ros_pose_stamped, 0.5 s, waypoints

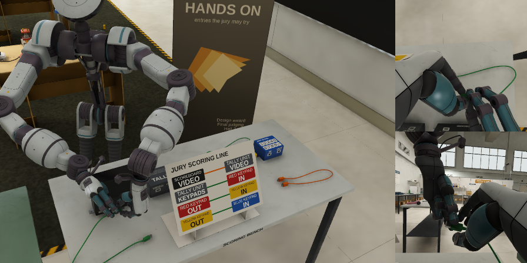R 808 342 201, 34 71 -62, 78 16 61, 26, tips 21 34 153, 30 81 155, 6 81 154. L 808 376 208, -23 -65 -72, -40 -61 68, 0, tips 23 -43 153, 25 -71 155, 9 -56 79. Base. Camera 1729 681 1268, -81 -3 -58, -9 99 6
right_pose: {position: {x: 0.8078, y: 0.3425, z: 0.2006}, orientation: {x: -0.481, y: -0.760, z: -0.434, w: 0.052}}
right_gripper: {position: 0.0265}
right_thumb: {thumb_x: 0.0213, thumb_y: 0.0343, thumb_z: 0.1533}
right_index: {index_x: 0.0296, index_y: 0.0810, index_z: 0.1547}
right_middle: {middle_x: 0.0059, middle_y: 0.0814, middle_z: 0.1544}
left_pose: {position: {x: 0.8078, y: 0.3757, z: 0.2078}, orientation: {x: 0.897, y: -0.236, z: -0.033, w: 0.373}}
left_gripper: {position: 0.0002}
left_thumb: {thumb_x: 0.0226, thumb_y: -0.0426, thumb_z: 0.1528}
left_index: {index_x: 0.0246, index_y: -0.0708, index_z: 0.1554}
left_middle: {middle_x: 0.0090, middle_y: -0.0556, middle_z: 0.0795}
base: {forward: 0.0000, left: 0.0000, turn_left: 0.000}

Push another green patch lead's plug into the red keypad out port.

right_pose: {position: {x: 0.8090, y: 0.3476, z: 0.1984}, orientation: {x: -0.483, y: -0.759, z: -0.433, w: 0.053}}
right_gripper: {position: 0.0088}
right_thumb: {thumb_x: 0.0215, thumb_y: 0.0428, thumb_z: 0.1533}
right_index: {index_x: 0.0296, index_y: 0.0702, index_z: 0.1547}
right_middle: {middle_x: 0.0060, middle_y: 0.0716, middle_z: 0.1545}
left_pose: {position: {x: 0.8084, y: 0.3749, z: 0.2082}, orientation: {x: 0.897, y: -0.236, z: -0.033, w: 0.373}}
left_gripper: {position: 0.0004}
left_thumb: {thumb_x: 0.0244, thumb_y: -0.0532, thumb_z: 0.1499}
left_index: {index_x: 0.0261, index_y: -0.0603, index_z: 0.1521}
left_middle: {middle_x: 0.0089, middle_y: -0.0555, middle_z: 0.0793}
base: {forward: 0.0001, left: 0.0000, turn_left: 0.000}
